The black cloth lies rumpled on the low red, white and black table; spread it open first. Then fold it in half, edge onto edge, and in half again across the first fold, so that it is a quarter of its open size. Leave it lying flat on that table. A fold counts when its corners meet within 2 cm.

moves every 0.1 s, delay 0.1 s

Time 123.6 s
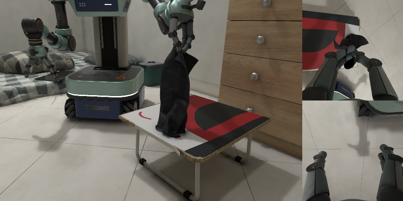C519 R361564523500600500599500489126t500425646i512574647m488574647e369532598 L522521432501596471424482438000t500506646i512498646m488494648e519501520

L517522522505500498500
L519523521505500498500
L519524521505500498500
L520525520504500497500
L521526520504500497500
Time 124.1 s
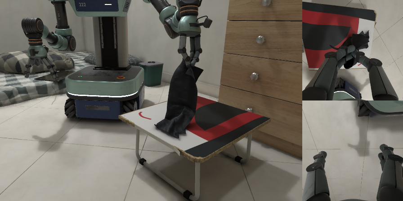C519 R361564523500600500599500489126t500425646i512574647m488574647e369532598 L532535443505598480424491436000t500506646i512498646m488494648e528505530

L522527520504499498500
L524528521504499498500
L524527521504500498500
L523527521504500498500
L523526520503500498500
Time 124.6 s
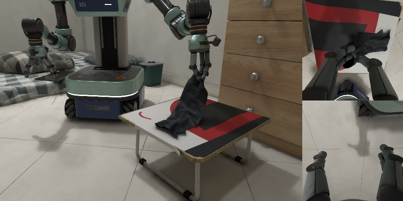C519 R361564523500600500599500489126t500425646i512574647m488574647e369532598 L544550454509599487424498435000t500506646i512498646m488494648e535506540

L523524519502500498500
L523523519
L523520518501499499500
L522519518
L523519519501500499500
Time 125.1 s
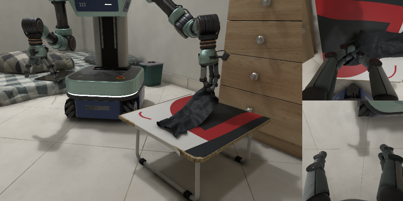C519 R361564523500600500599500489126t500425646i512574647m488574647e369532598 L555561463511599490424502435000t500506646i512498646m488494648e540505547

L523519519
L520518517500500499500
L513511511
hold
hold
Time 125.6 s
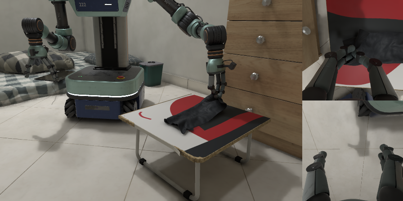C519 R361564523500600500599500489126t500425646i512574647m488574647e369532598 L565570471512599491424503435000t500506646i512498646m488494648e545503554

L500498500
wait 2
L499506503
L498513506500500501500
L496517508499500505500
L496516509497501509500
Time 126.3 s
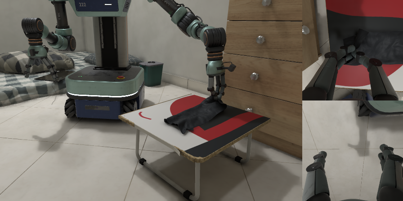C519 R361564523500600500599500489126t500425646i512574647m488574647e369532597 L564574472510599491424502435000t500506646i512498646m488494648e545504555

L496516510496501512500
L496514510496501513500
L497508506497500509500
hold
hold
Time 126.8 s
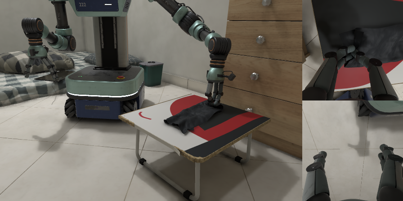C519 R361564523500600500599500489126t500425646i512574647m488574647e369532597 L562581476492599485425484436000t500505646i512498646m488494648e547502559

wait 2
Lt500478487i500515492m500519490
Lt500494494i500500497m500505495
Lt500510499i500487500m500491498
Lt500515500i500483501m500487499
Lt500517501i500482502m500486500
Lt500509501i500491501m500491501
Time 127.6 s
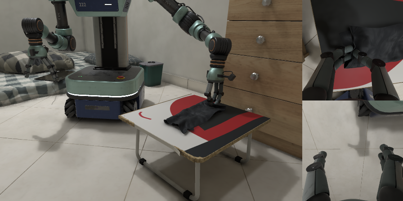C519 R361564523500600500599500489126t500425646i512574647m488574647e369532597 L562581476493599485425485436006t500512645i512489646m488488646e547502559

Lt500502500i500497500m500497500
hold
Li500501500
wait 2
L501498501t500501500i500499500m500499500
L506497505t500509500i500491500m500491500
L512494509t500517500i500482500m500483500
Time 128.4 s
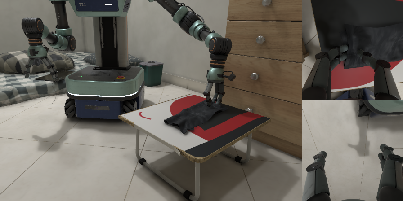C519 R361564523500600500599500489126t500425646i512574647m488574647e369532597 L563581477493599485425485436026t500522646i512479647m488479646e548502559

L512488510t500517500i500483500m500483500
L507481508
L501473504
L495468500500500499500
L485469492499500497500
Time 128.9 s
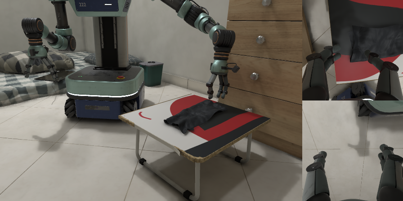C519 R361564523500600500599500489126t500425646i512574647m488574647e369532597 L566570479493599485425485436059t500539646i512463647m488462646e556491564

L474472484499500494500
L468475480499500492500
L465476478499499492500
L465476478499499492500
L464475477499499492500
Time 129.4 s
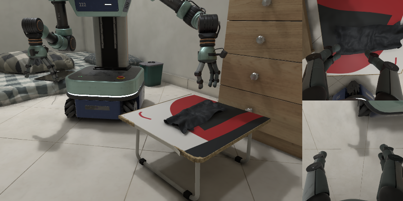C519 R361564523500600500599500489126t500425646i512574647m488574647e369532597 L550557469506598483424494436060t500539646i512462647m488462646e550498558

L464475477498499492500
L467477479499500492500
L479485487499500495500
hold
hold
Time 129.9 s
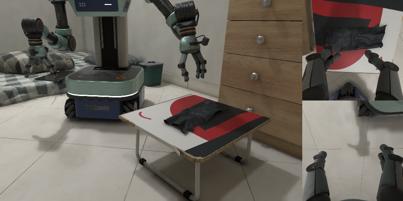C519 R361564523500600500599500489126t500425646i512574647m488574647e369532597 L537548461517597481424500435060t500539646i512462647m488462646e537509548

L500499501
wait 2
L500499500
hold
Lt500504500i500495500m500496500
Lt500513500i500487500m500487500
Lt500520500i500479500m500479500
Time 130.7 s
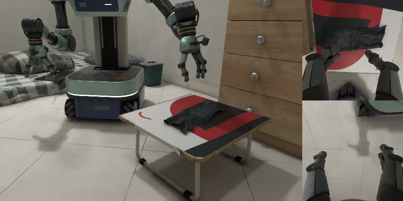C519 R361564523500600500599500489126t500425646i512574647m488574647e369532598 L537548461516597481424500435068t500543646i512458647m488458647e537509548

Lt500526500i500475500m500479500
Lt500524500i500478500m500478500
Lt500527493i500475493m500475494
Lt500525488i500472487m500470487
Lt500527482i500469482m500469483
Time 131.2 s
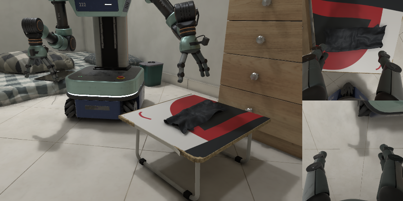C519 R361564523500600500599500489126t500425646i512574647m488574647e369532597 L537548461516597481424500435126t500582641i512421642m488421643e537509548

Lt500520485i500477486m500476486
Lt500511490
Lt500505495
L499511500502498501500
L498530499505496504500
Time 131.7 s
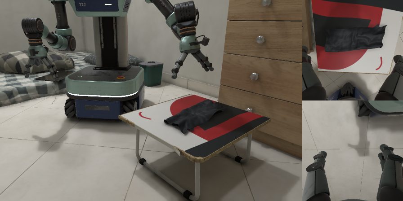C519 R361564523500600500599500489126t500425646i512574647m488574647e369532598 L537550461516597482425501434126t500602626i512398629m488397629e536510548

L498543499508495506500
L498547499508494507500
L498546499508494507500
L498545499508494506500
L498540500506495505500
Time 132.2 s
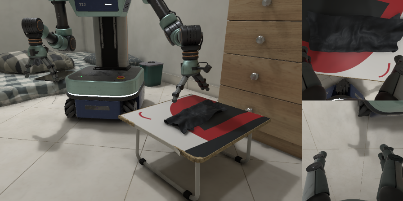C519 R361564523500600500599500489126t500425646i512574647m488574647e369532598 L536574460505600498432502427126t500602626i512398629m488397629e525514540

L498534500
L500525500
L500517501500500500500
L500509501
L500503500
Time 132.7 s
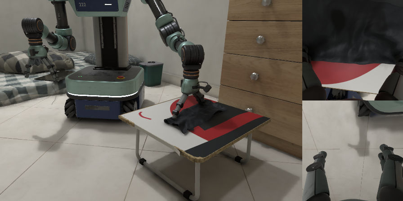C519 R361564523500600500599500489126t500425646i512574647m488574647e369532598 L536587460502600501433502425126t500603625i512398629m488397628e520514536

hold
hold
Lt500499501m500501500
L500501502
L494501508
L487501516501502499500t500498501
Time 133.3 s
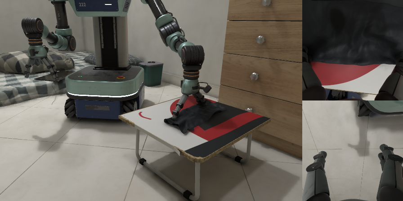C519 R361564523500600500599500489126t500425646i512574647m488574647e369532598 L535587461502600501433502425126t500603625i512398629m488399629e521515538

L483501522501503499500
L482501523501503500500m500498498
L483501523501503500500m500497498
L483501522501503500500
L483501523501503500500m500497498
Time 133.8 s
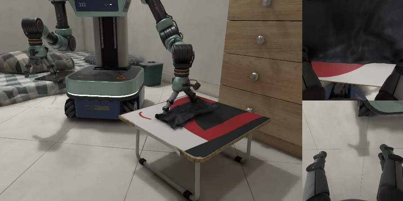C519 R361564523500600500599500489126t500425646i512574647m488574647e369532597 L526587471502600500430501429126t500602626i512398629m488397628e522520550

L483501523501503499500m500500499
L483501522501503499500m500501501
L484501521501503499500
L489501515
hold
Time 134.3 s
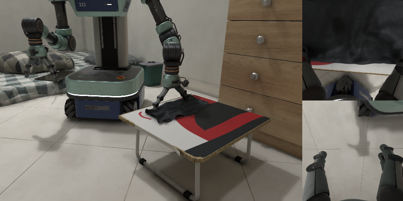C519 R361564523500600500599500489126t500425646i512574647m488574647e369532597 L518587480502600499427501432126t500602626i512398629m488397628e521523560

hold
hold
L500486502t500500501
L500474501m500501501
L500478499t500501500m500501500
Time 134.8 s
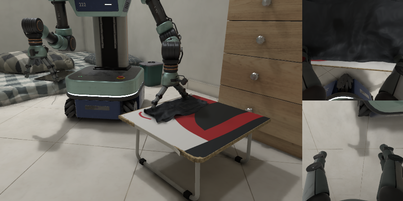C519 R361564523500600500599500489126t500425646i512574647m488574647e369532597 L518582481503600500427502432126t500602626i512398629m488397629e523522560

hold
Lt500500499
Lm500499499
L500496499
L502481493498501499500
L505464486496502497500
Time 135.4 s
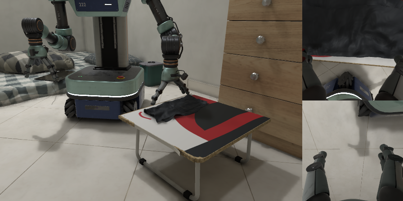C519 R361564523500600500599500489126t500425646i512574647m488574647e369532597 L518579480503600501426503432126t500601626i512398629m488399630e524521559

L507455482495502496500
L508455481495501497500
L508454479495501497500
L506458481495502497500
L504473488
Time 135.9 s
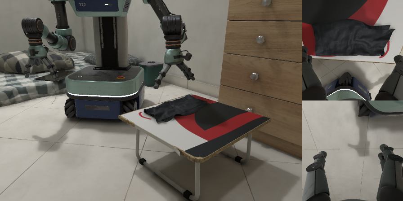C519 R361564523500600500599500489126t500425646i512574647m488574647e369532597 L522556470509599491425501434126t500601626i512398629m488399630e529516551

L501490497499500499500
L500498500
hold
hold
Lt500490511i500510509m500509508
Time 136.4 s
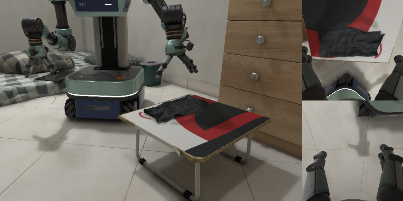C519 R361564523500600500599500489126t500425646i512574647m488574647e369532597 L523552468510599489424501435126t500601626i512398629m488399630e530515550

Lt500485513i500515511m500514510
Lt500481514i500516511m500516511
Lt500490507i500517510m500517510
Lt500494504i500516509m500514508
Li500512506m500511506
